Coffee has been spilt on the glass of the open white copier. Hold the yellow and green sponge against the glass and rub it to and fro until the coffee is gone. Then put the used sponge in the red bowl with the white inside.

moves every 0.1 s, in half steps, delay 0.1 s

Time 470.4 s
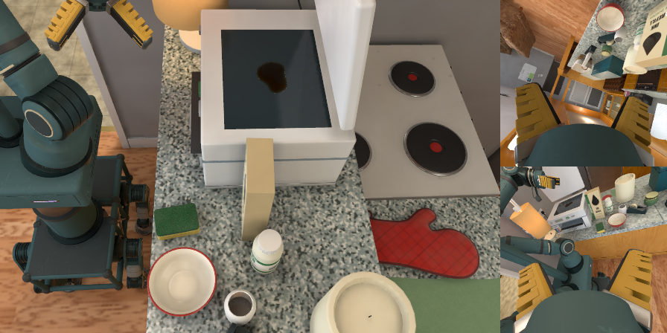C560 R340615310584543532522527406087e282599376 L448614363512554417594520527087e364610425

hold
Le504504511
Le509508524
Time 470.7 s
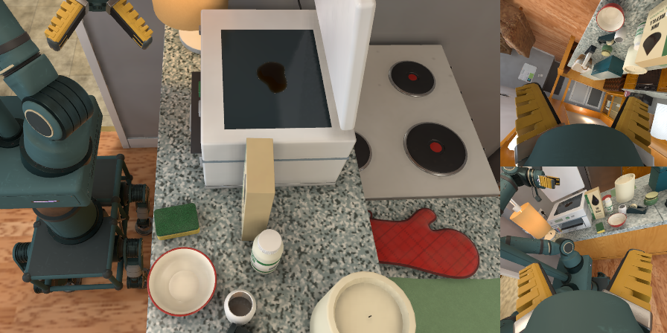C560 R340615310584543532522527406087e282599376 L448614363512554417594520527087e364610425

Le513512534
L500500500500500500483e515512535
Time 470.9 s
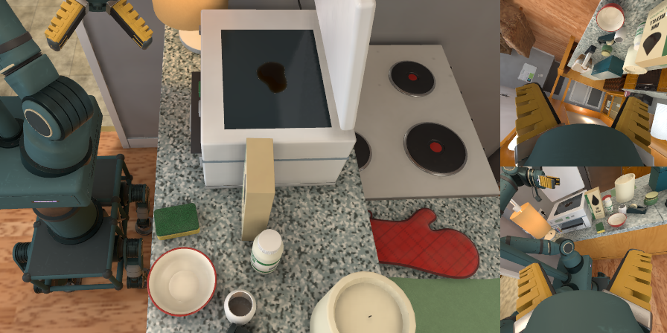C560 R340615310584543532522527406087e282599376 L448614363512554417594520527087e365611427

L502516495502502496500e512510527
L505538489505504493500e507506514
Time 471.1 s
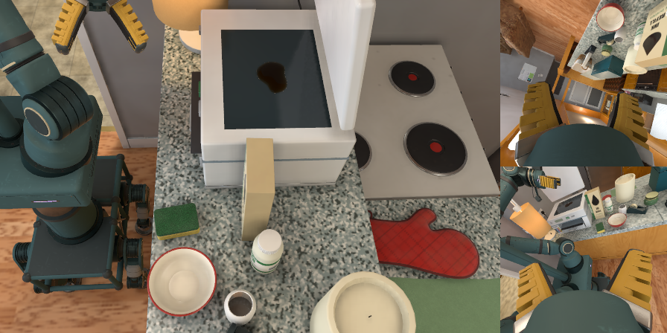C560 R340614310584543532522527406087e282599376 L449614363512554417594519527072e367612431

L508558482515510480500e506502507
L512572477526516466500
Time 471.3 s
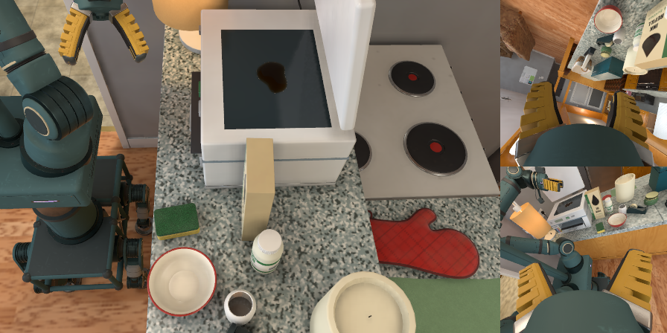C560 R340615310584543532522527406087e282599376 L449619361513556418596516525071e368613433

L513580475533524455500
L511578479535526454500
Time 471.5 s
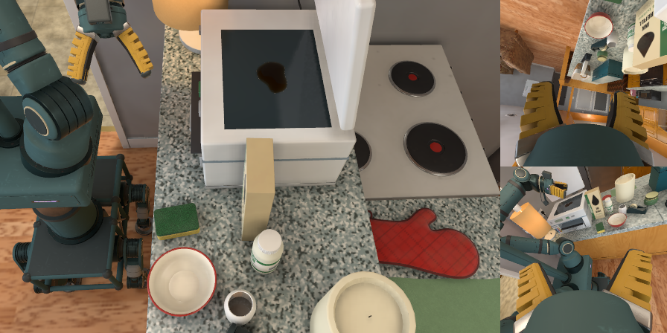C560 R340614310584543532522527406087e282599376 L451627359516562423598499519071e369613433

L510578478537530455500
L510574478537530460500
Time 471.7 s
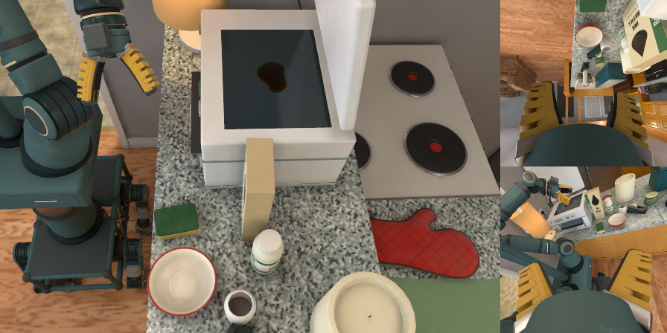C560 R340614310584543532522527406087e282599376 L452635356519569430598480507071e370612434

L510576476538532462500
L512578477541536461500
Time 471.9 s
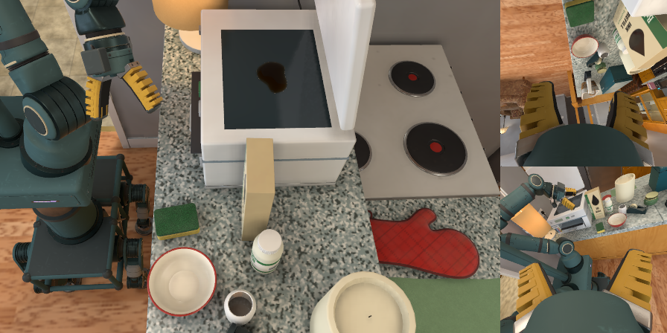C560 R340614310584543532522527406087e282599376 L453643354522575438594466492071e372611433

L511576479541536466500
L510576478540538468500
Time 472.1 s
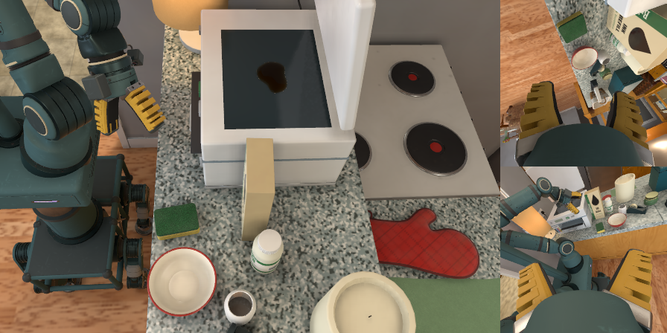C560 R340615310584543532522527406087e282599376 L454651351525581446586456474071e375609431

L510574478541538472500
L511574479543540473500
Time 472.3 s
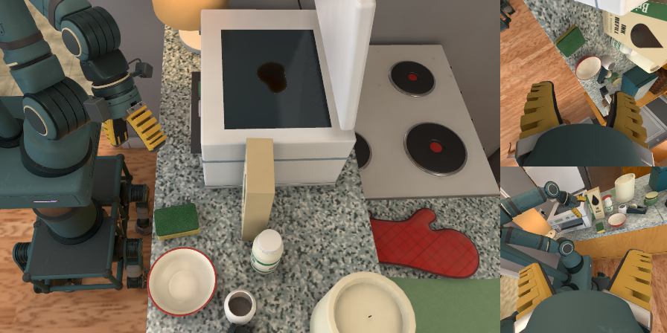C560 R340615310584543532522527406087e282599377 L455659349527585455576452456071e379606428

L512578477544542475500e552464446
L510576476544542480500e557466440
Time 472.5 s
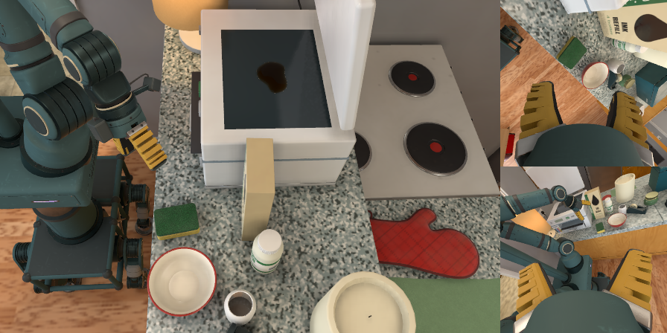C560 R340614310584543532522527406087e282599377 L456668347530589465563454438071e383602423

L510574478543542482500
L511574479544542484500
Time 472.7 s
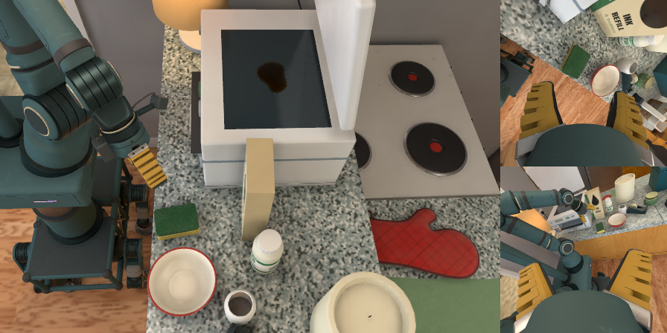C560 R340615310584543532522527406087e282599377 L458676344531592475550461422071e390599417

L512580477542540488500
L513582475536536492500
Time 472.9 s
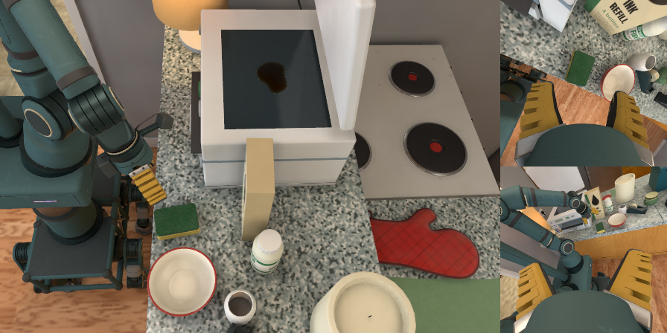C560 R340614310584543532522527406087e282599377 L459684342533593485534473410071e396596408

L510572478524524495500
L507554484510510498500
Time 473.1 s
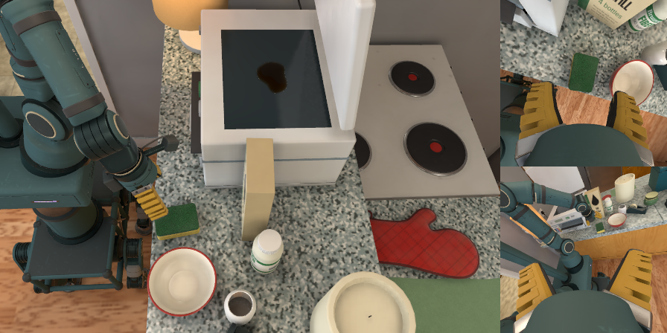C560 R340615310584543532522527406087e282599377 L460693339534594492522484404071e403594399

L502530490
L499510497500500500500
